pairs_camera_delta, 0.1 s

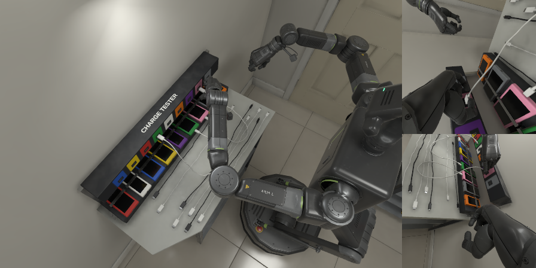R 276 -322 1195, -7 31 95, -93 33 -17, 5, tips 18 32 106, 18 62 108, 7 44 74, -10 41 66, -21 39 59. L 15 -192 1090, -58 0 82, -57 72 -40, 11, tips 19 -29 107, 19 -65 108, 7 -45 62, -10 -43 56, -22 -42 51. Base. Camera 1049, -1 -48 -88

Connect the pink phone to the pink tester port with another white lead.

R: position x=+0 y=+0 z=+0 grip=+1 thumb thumb_x=+0 thumb_y=+0 thumb_z=+0 index index_x=+0 index_y=+0 index_z=+0 middle middle_x=+0 middle_y=+0 middle_z=+1 ring ring_x=+0 ring_y=+0 ring_z=+0 little little_x=+0 little_y=+0 little_z=+0 | L: position x=+4 y=+2 z=-1 rotation rx=+0.6 ry=-0.4 rz=-0.4 grip=+1 thumb thumb_x=-1 thumb_y=+0 thumb_z=-1 index index_x=-1 index_y=-1 index_z=+0 middle middle_x=+0 middle_y=+1 middle_z=+6 ring ring_x=+0 ring_y=+1 ring_z=+3 little little_x=+0 little_y=+1 little_z=+3 | base forward=+0 left=+0 turn_left=+0.0
